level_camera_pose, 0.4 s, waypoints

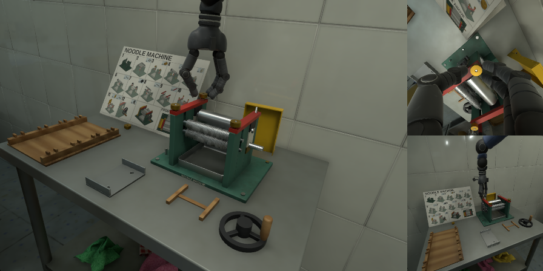R 15 190 739, -1 100 -1, 95 1 30, 29, tips 0 -27 177, 15 25 178, -15 25 178. Camera 1193, 4 42 91, 100 -8 0
R504548435499600499595501530029t500500500i500500500m500500500

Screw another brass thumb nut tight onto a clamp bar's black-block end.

R504548435500600500596500527016t500507500i500492500m500493500
